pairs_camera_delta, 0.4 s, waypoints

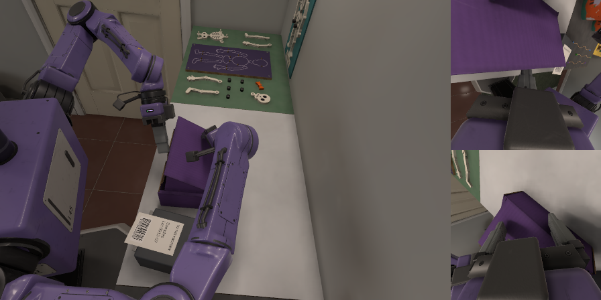R -32 2 747, -26 9 96, 47 88 4, 90. L -168 -5 702, 14 96 24, -1 25 -97, 0. Base. Camera 669, 8 -63 -77

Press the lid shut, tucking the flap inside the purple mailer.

R: position x=-3 y=+10 z=+14 rotation rx=-0.2 ry=-0.2 rz=+0.2 grip=-1 | L: position x=-8 y=+11 z=+15 rotation rx=+0.0 ry=+0.0 rz=-0.3 | base forward=+0 left=+0 turn_left=+0.0
